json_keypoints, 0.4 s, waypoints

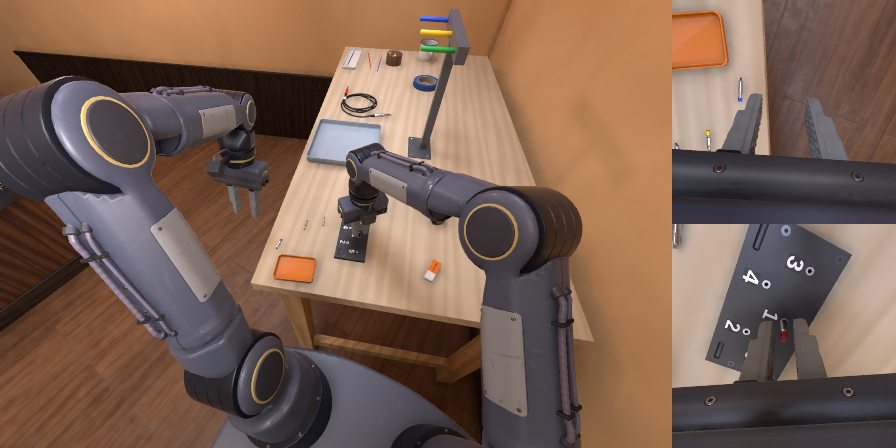R 470 158 38, 0 0 -100, 70 -71 0, 16. L 348 405 132, -26 -4 -96, -14 99 0, 36. Camera 41 33 626, 56 26 -79, 41 -91 0
{"right": {"points": [469.4, 158.5, 157.8, 457.0, 171.3, 37.8, 482.0, 145.7, 37.9]}, "left": {"points": [378.8, 409.0, 247.6, 343.7, 432.3, 131.8, 351.4, 377.1, 131.8]}}

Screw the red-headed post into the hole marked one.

{"right": {"points": [470.1, 157.7, 157.2, 451.9, 156.7, 37.2, 487.5, 159.6, 37.1]}, "left": {"points": [378.7, 409.0, 247.6, 343.7, 432.3, 131.9, 351.4, 377.2, 131.8]}}
